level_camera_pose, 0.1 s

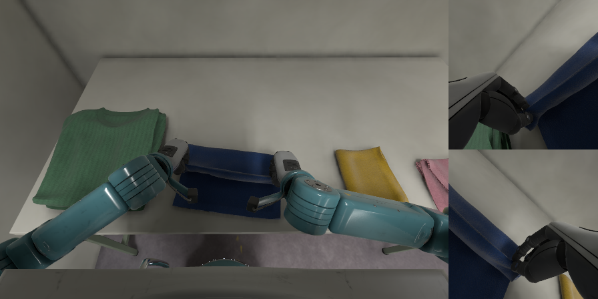R 135 496 234, 2 99 14, 13 -14 98, 0, tips 19 42 123, 25 56 125, 4 52 124. L -111 497 267, 1 99 13, -13 13 -98, 0, tips 15 -42 123, 20 -58 125, 4 -56 124. Base. Head 0 57. Camera 1376, 0 84 54, 100 0 0
R534624309502599514513486598000t500500500i500500500m500500500 L472624317501599513487513402000t500500500i500500500m500500500 B500500500 E500500

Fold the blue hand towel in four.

R534625308502599513513487598000t500528485i494479490m500493496 L472625316t504474487i500520491m501509496
